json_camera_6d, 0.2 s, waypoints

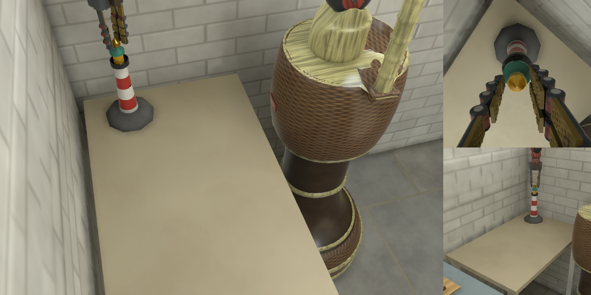R -305 -309 1290, -1 65 76, 55 -63 54, 34. Camera 1086, 1 -65 -76
{"arm": {"position": [-0.305, -0.309, 1.290], "rotation": [-0.832, -0.424, 0.357, 0.554, -0.630, 0.544], "gripper": 0.034}}

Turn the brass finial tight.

{"arm": {"position": [-0.306, -0.308, 1.291], "rotation": [-0.827, -0.429, 0.363, 0.562, -0.627, 0.540], "gripper": 0.000}}
